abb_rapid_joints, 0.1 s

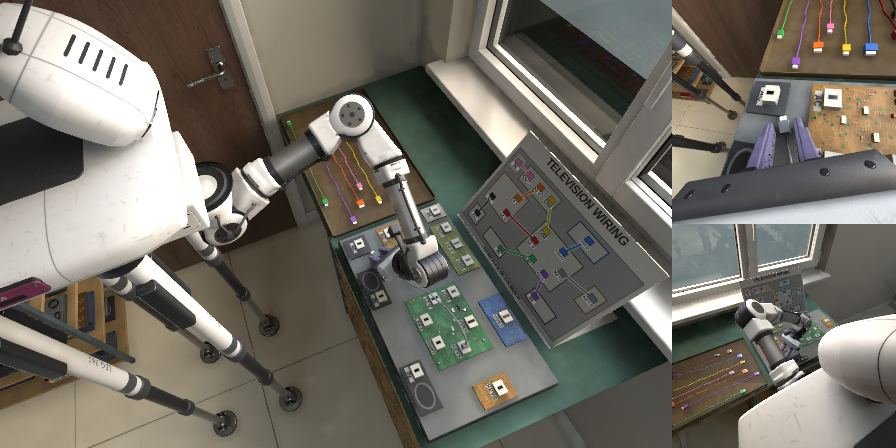R joints -11 110 121 109 -115 -100 -16, 569 -112 48, -24 68 -69, 94 34 0, 26. Torso joints 595. Base. Camera 377 -591 1006, 11 54 -83, 93 -36 -11
MoveAbsJ [-10.8,110.1,121.1,109.2,-115.3,-99.8,-15.6], vmax, fine, tool0;
g_MoveTo 25.9;
Set_torso [594.8];
Set_base [0.0,0.0,0.0];

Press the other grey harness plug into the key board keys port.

MoveAbsJ [-10.5,109.9,121.5,109.0,-115.1,-100.0,-15.9], vmax, fine, tool0;
g_MoveTo 0.0;
